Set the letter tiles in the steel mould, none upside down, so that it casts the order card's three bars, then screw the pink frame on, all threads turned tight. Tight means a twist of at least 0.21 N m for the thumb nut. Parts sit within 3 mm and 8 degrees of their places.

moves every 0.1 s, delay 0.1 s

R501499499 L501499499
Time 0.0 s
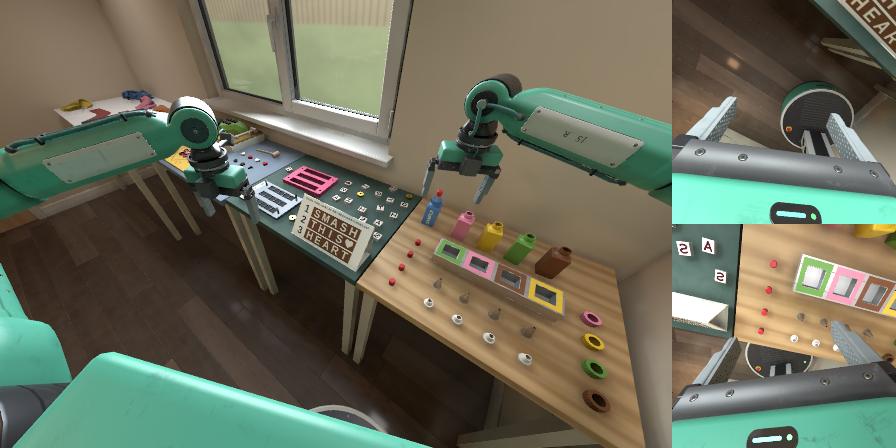C545 R567585359500600500598500479110e628543289 L436592349500600499597500478110e357551302

B501502499
B504507497
B509514494
B513521491
B518528488
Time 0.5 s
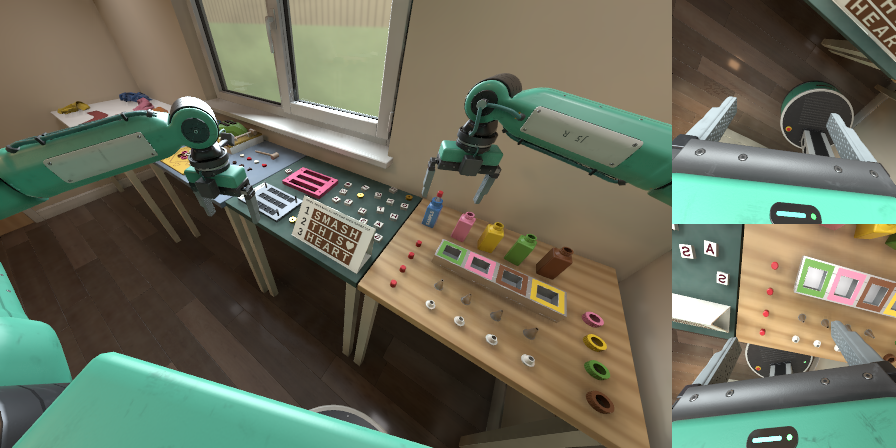C544 R567585360500600501598500479110e628543290 L436592349500600499597500478110e357551302

L498500500 B522534485
B526540483
R499499499 B529545481
B532550479
B535554476
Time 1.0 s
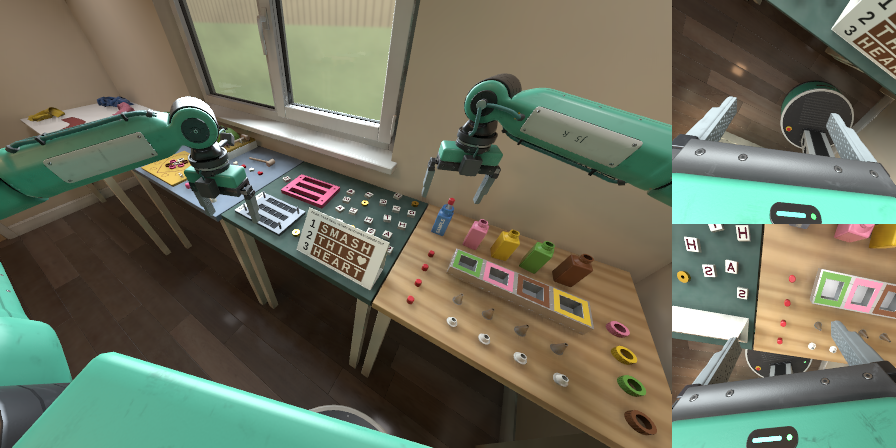C545 R567585359500600500598500479110e629543289 L436592349500600499597500478110e358551300

B537557475
B539559474
B540561474
B541562473
B541563473
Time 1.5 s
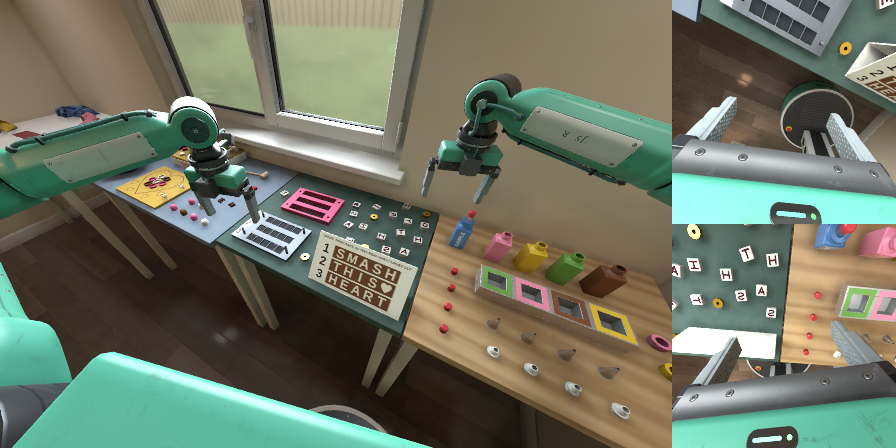C545 R567585359500600500598500479110e630543288 L436592349500600499597500478110e359551299

B540562473
B539560473
B537557474
B536555476
B533551478
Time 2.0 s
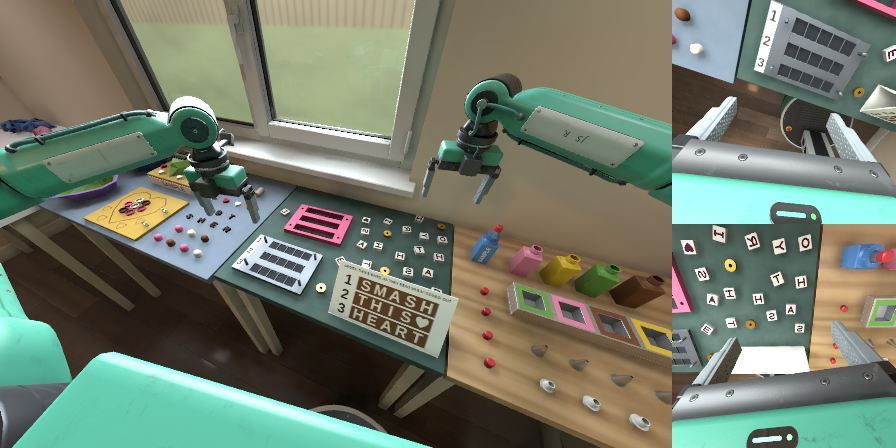C545 R567585359500600500598500479110e630543288 L437592349500600499597500478110e359551299

B530547480
B526542482
B523536485
B519529487
B515523490
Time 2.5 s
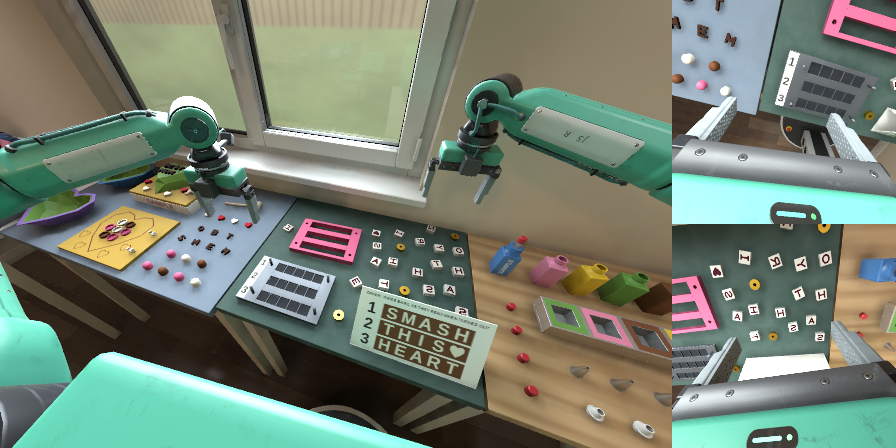C545 R567585359501600500598499479110e630543288 L437592349500600499597500478110e359551300

B510517493
B506509496
hold
hold
hold
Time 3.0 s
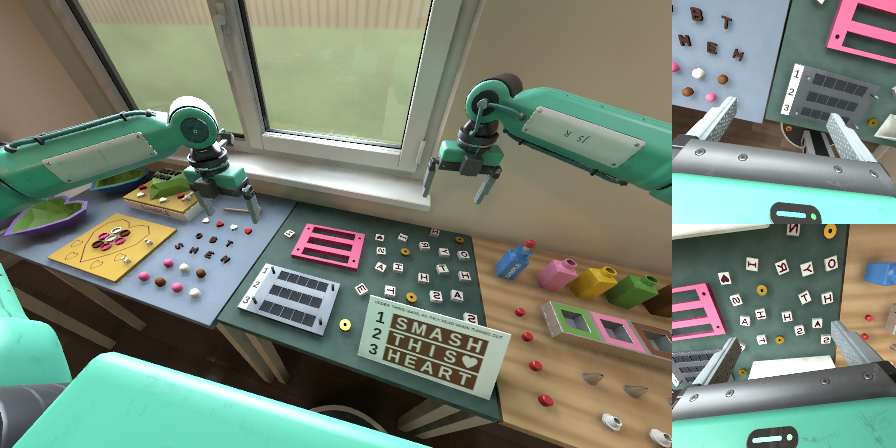C545 R567585359500600500598500479110e629543289 L437592349500600499597500478110e357551302

hold
hold
hold
hold
hold
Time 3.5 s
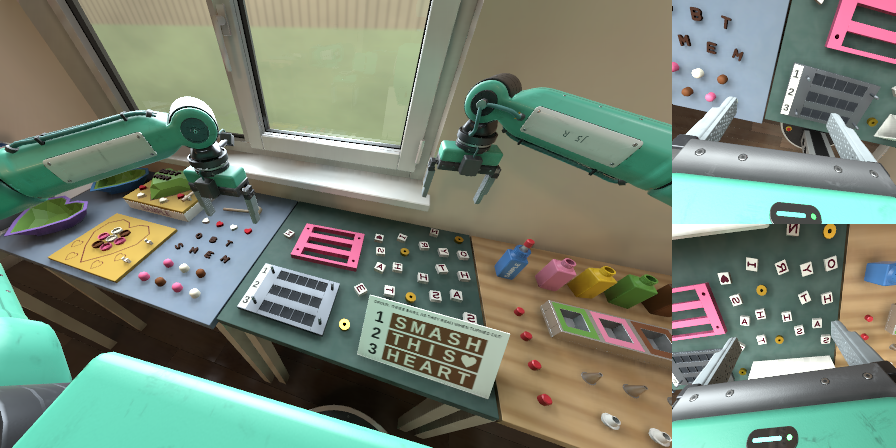C545 R567585359500600500598500479110e628543289 L436592349500600499597500478110e357551302

R496510497500500500460 L504507505500503500460
R491524496500500500460 L508516513500506500460
R485539495500500500460 L512526522500507500460
R481548493500501500460 L515533527501508500460
R478556491500501500470 L517539531501509500475
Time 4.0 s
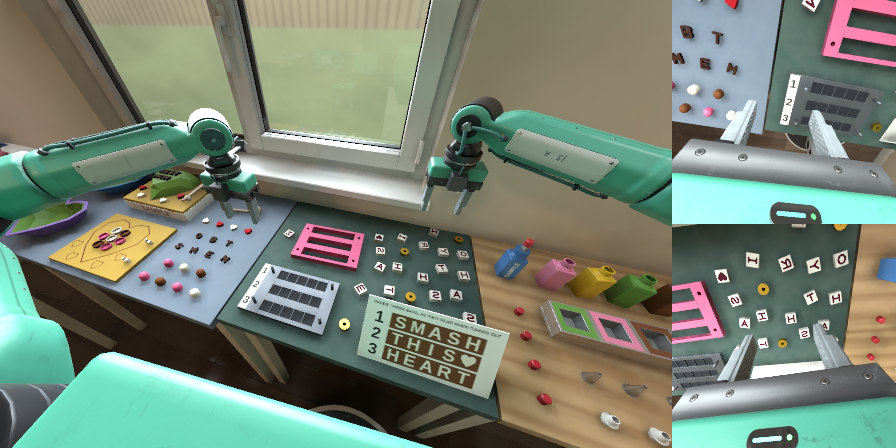C545 R562596358501600500598500478058e628547291 L440600356500600499595500470055e360552307

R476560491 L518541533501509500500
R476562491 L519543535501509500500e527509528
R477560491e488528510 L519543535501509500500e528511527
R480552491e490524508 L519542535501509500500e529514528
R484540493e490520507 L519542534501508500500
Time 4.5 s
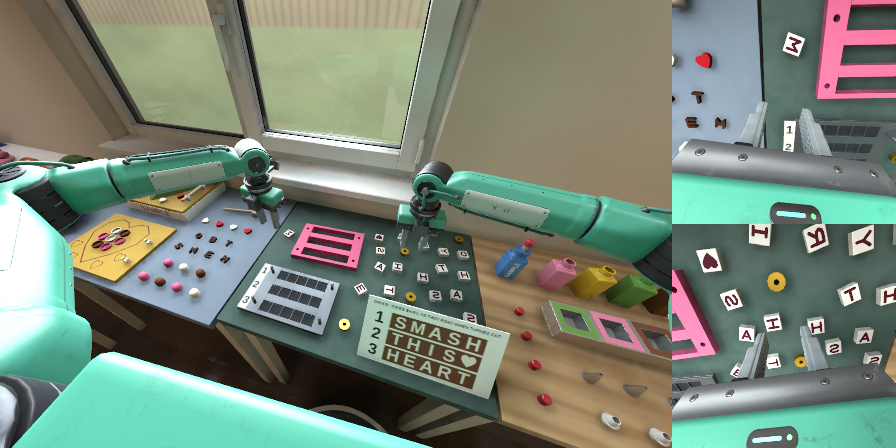C545 R550627353501600500598499478039e623562295 L449623373500600499589500455039e371558319

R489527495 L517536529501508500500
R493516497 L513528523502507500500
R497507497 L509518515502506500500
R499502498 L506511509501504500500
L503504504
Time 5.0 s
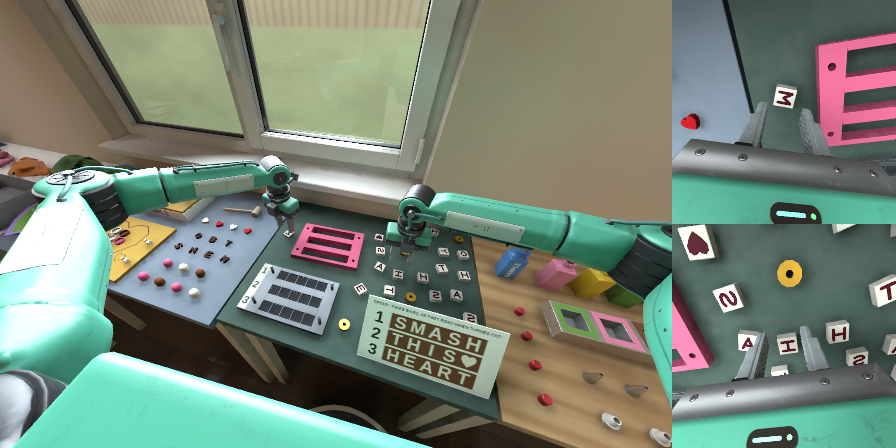C545 R545638352500600500598500478039e620568297 L456638386499600500583500444039e383564328

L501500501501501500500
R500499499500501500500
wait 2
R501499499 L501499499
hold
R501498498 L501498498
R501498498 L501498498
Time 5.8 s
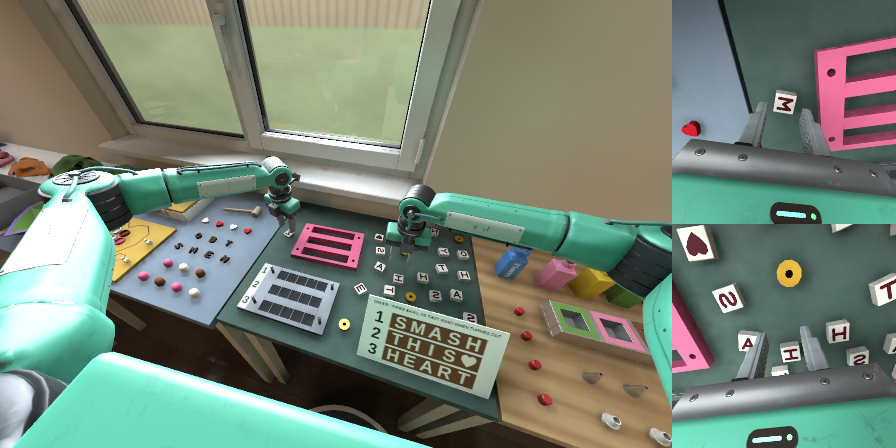C545 R545638352500600500597500477039e620568297 L456639387499600501582501443039e385565329

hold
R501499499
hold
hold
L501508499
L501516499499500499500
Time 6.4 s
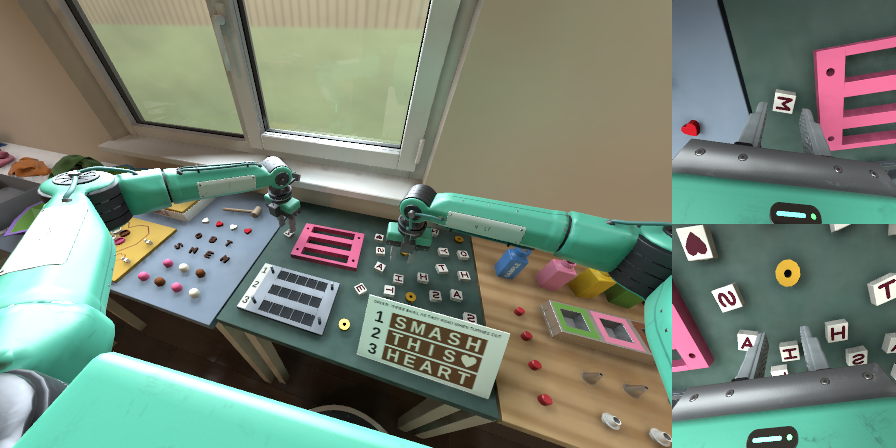C545 R545638352500600500597500477039e620568297 L456639387500600501582501443039e385565329

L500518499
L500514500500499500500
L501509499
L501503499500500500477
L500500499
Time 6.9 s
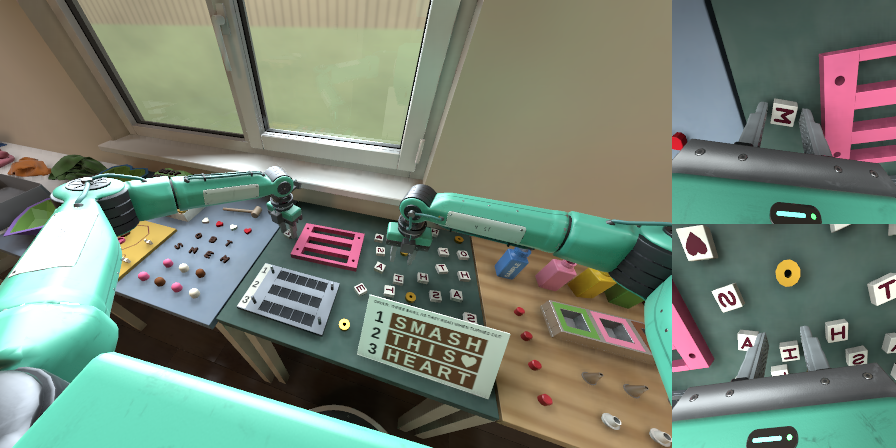C545 R545638352500600500597500477039e620568297 L456647387500600500583500444038e386569330

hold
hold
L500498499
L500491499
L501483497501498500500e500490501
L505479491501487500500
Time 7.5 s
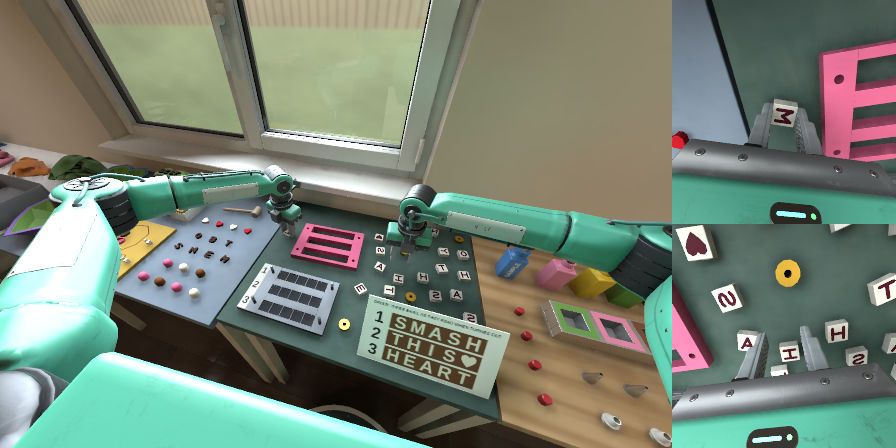C545 R545638352500600500597500477039e620568297 L456645387500600499583500444027e386569329

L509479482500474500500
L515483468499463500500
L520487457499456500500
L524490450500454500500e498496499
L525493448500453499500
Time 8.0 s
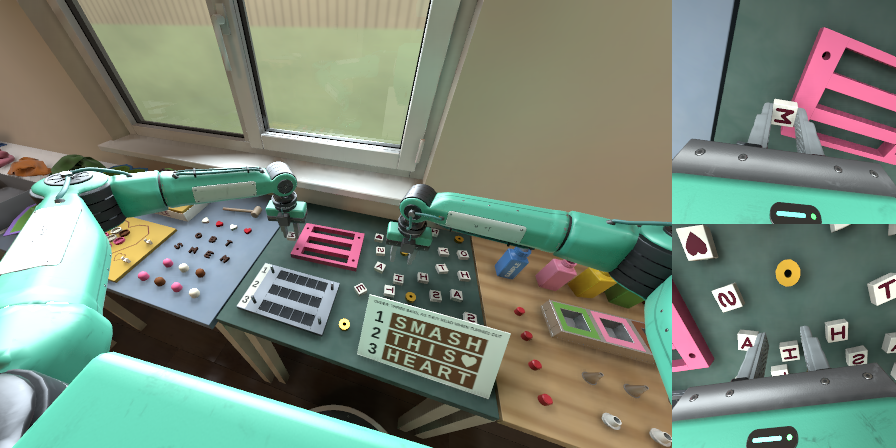C545 R545638352500600500597500477039e620568297 L463636373500600500600500497027e383565328

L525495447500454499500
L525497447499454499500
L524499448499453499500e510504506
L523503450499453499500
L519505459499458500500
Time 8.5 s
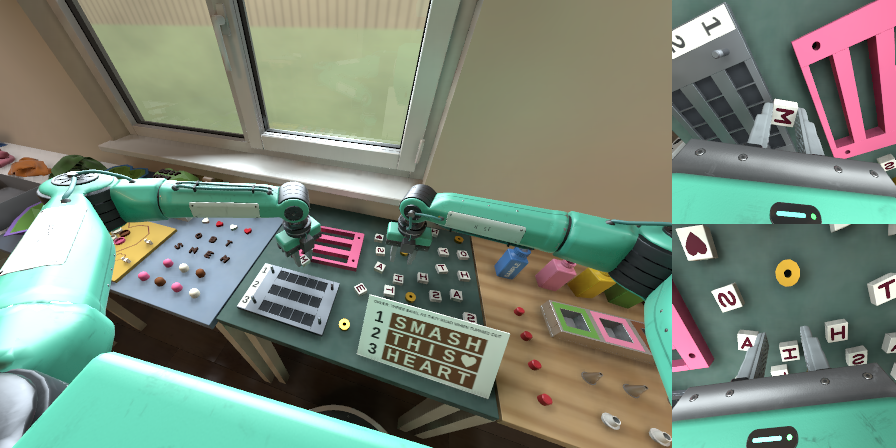C545 R545638352500600500597500477039e620568297 L475635346500600500569500572027e384565329

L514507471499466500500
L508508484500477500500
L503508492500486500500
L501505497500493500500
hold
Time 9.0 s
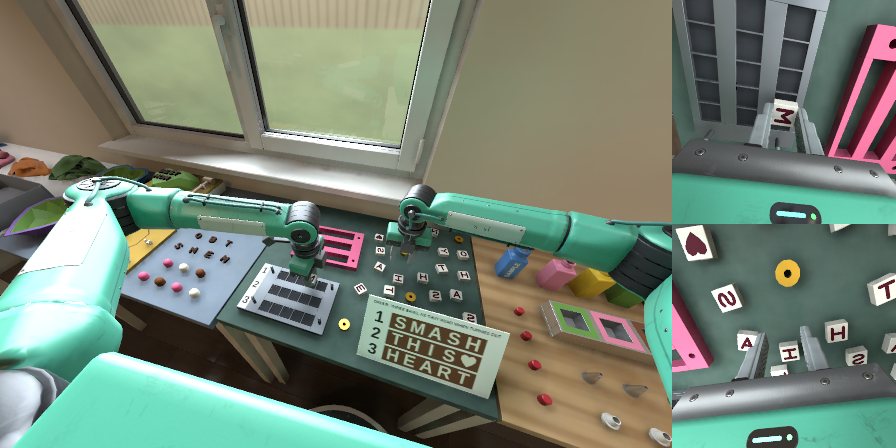C545 R545638352500600500597500477039e620568297 L480639335500600500530501595027e389570331

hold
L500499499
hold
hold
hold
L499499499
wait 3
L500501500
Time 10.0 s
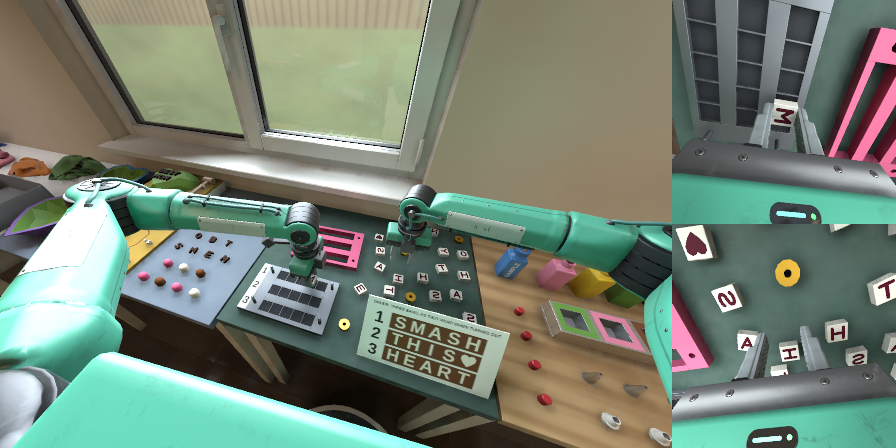C545 R545638352500600500597500477039e620568297 L480639335500600500530500596027e389570331

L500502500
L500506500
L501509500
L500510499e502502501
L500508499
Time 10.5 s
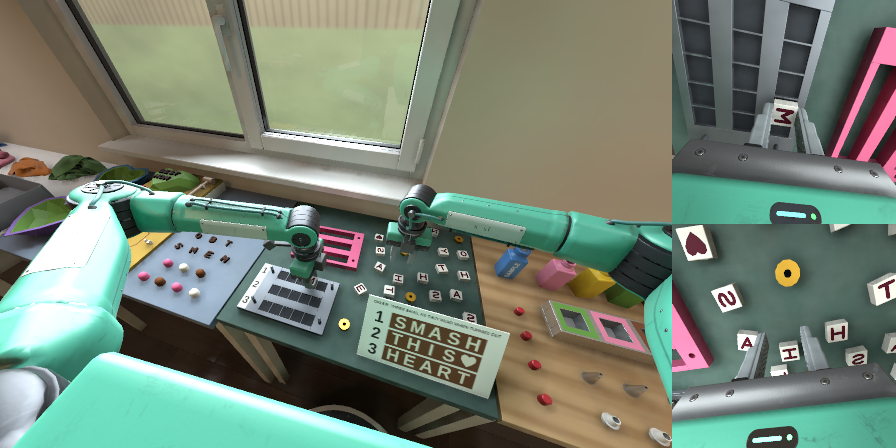C545 R545638352500600500597500477039e620568297 L480643336500600500530500595027e389572331

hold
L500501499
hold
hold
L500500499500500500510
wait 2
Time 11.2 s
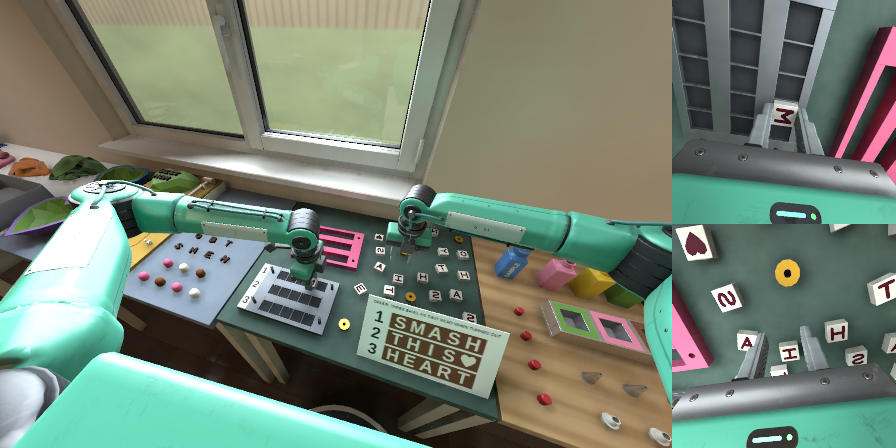C545 R545638352500600500597500477039e620568297 L480644336500600500530500596027e389572331

hold
R505499499500498500500 L500495498
R513499499500495501500 L500488499
R525499499500492501500 L506483502501506500500
R537499498500491500500 L516481508500517500503
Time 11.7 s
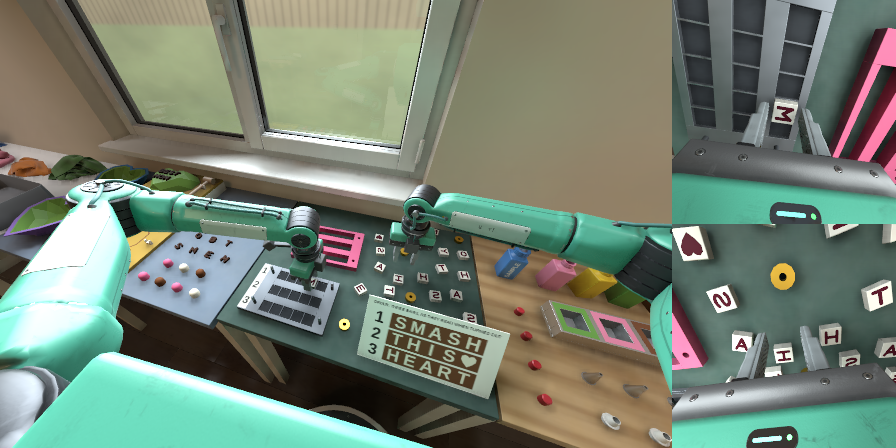C545 R549638352500600500598500482039e622568296 L480642336500600500530500595037e389571331

R545499497501490500500 L529484515500526500500
R550500496500490500500 L540488523500531500500
R548500496500490500500 L547492527500533500500e547494520
R540499497500491500500 L549495529500532500500e550496518
R529498498500493500500 L549497529501532500500e551499515
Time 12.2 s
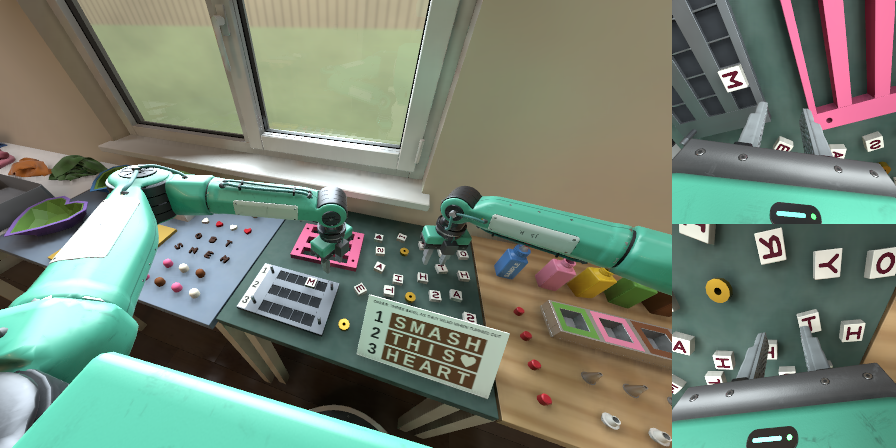C545 R572638351499600500600501499039e634567285 L498636346500600499572501569040e404567339

R518498498500494499500 L549499529501531500500e552501512
R509499498500496499500 L549499529501532500500e552502509
R503499499 L549499529501532499500e552502506
L544500526501531499500e548503503
L536500521501528500500e542502501
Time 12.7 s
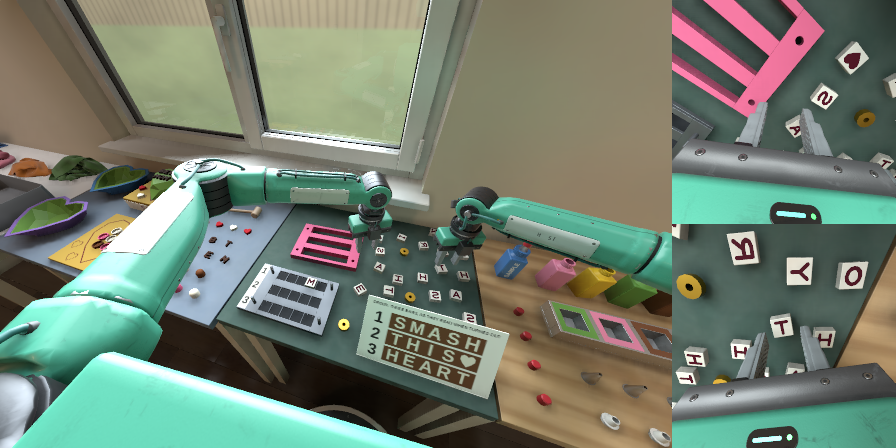C545 R579638351500600500600500507039e638567280 L524636362500600500598500519040e430567345

R499499499 L524500514501522500500e531500500
L513499508500516500500e517501499
L504499504500510499500
L500500501
hold
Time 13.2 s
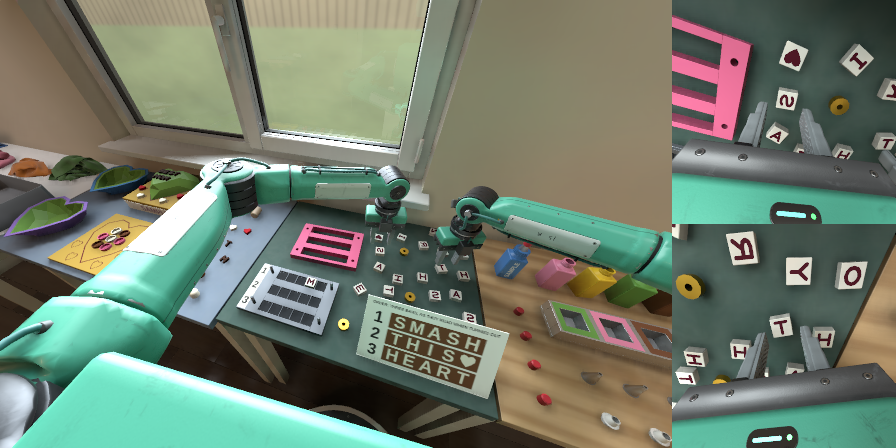C545 R579638351500600500600500507039e638566280 L533636368500600499599500488040e443567345

hold
hold
L499499499
hold
R497499499
L498499499
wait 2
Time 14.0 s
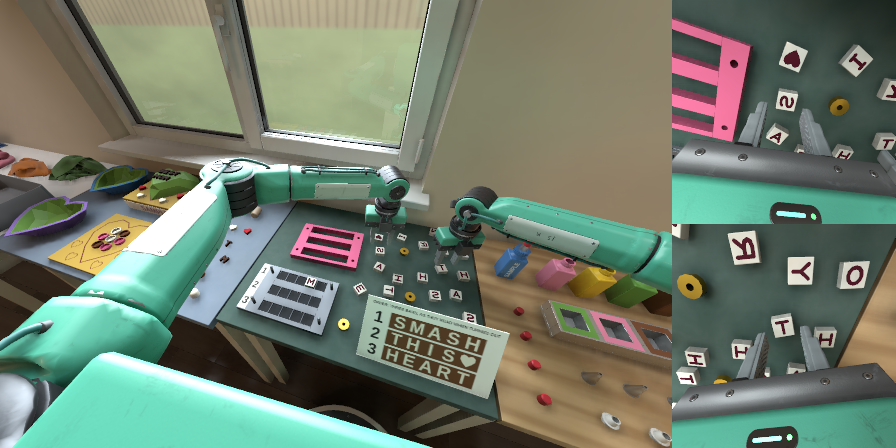C545 R578638350500600500600500507039e638566280 L533636368500600500599500488040e443567345

hold
L502514498
L504527496501501500500
R499499500 L503528496
L500517499
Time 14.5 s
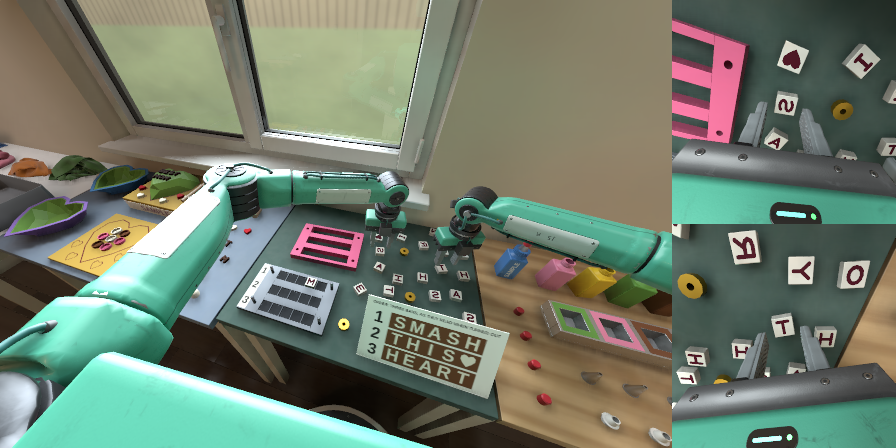C545 R578638351500600500600500507039e638566280 L534641367500600500599500488040e444571344

L499508500500500500500
L499504499500500500477
hold
hold
hold
